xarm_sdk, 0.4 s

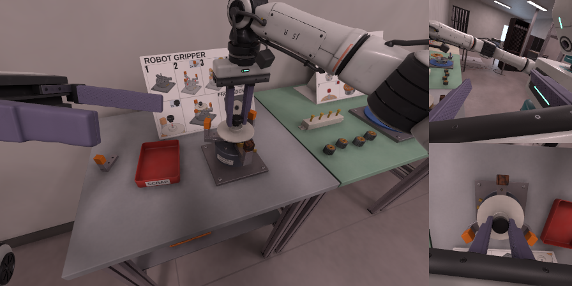R 577 -74 167, 0 0 -100, -20 98 0, 32. L 317 85 369, -12 -99 -7, -91 8 40, 128. Head -1 43. Camera 152 -2 475, 73 -1 -68, -2 -100 0
right.set_servo_cartesian([577.4, -73.8, 167.1, -179.9, -0.1, -168.5])
right.set_gripper_position(214)
left.set_servo_cartesian([317.3, 85.2, 369.2, 99.9, -66.0, -15.9])
left.set_gripper_position(850)
head.move(-1.2, 43.0)

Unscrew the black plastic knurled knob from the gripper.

right.set_servo_cartesian([578.4, -73.7, 167.0, -179.9, -0.1, -168.5])
right.set_gripper_position(301)
left.set_servo_cartesian([317.5, 85.3, 369.1, 99.9, -65.9, -15.9])
head.move(-1.3, 42.9)
